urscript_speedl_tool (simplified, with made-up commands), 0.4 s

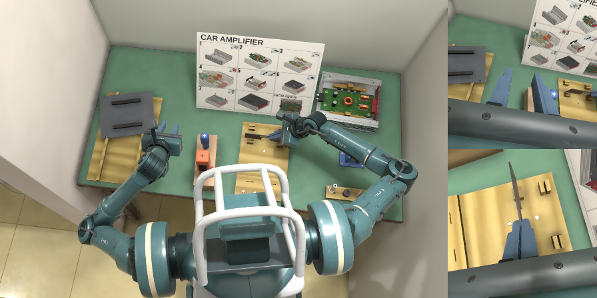R 151 1463 599, -56 82 11, 15 -3 99, 1. L -184 1246 546, 12 58 80, 99 -1 -15, 30. Base. Camera 1539, -1 93 35, 100 2 0

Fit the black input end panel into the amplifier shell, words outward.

right: speedl(in_tool([-0.002, 0.014, -0.052, -0.29, 0.00, 0.46]), a=5)
right: rq_move(255)
left: speedl(in_tool([0.000, 0.000, 0.000, 0.00, 0.00, 0.00]), a=5)
left: rq_move(186)
set_base([0.000, 0.000, 0.000])
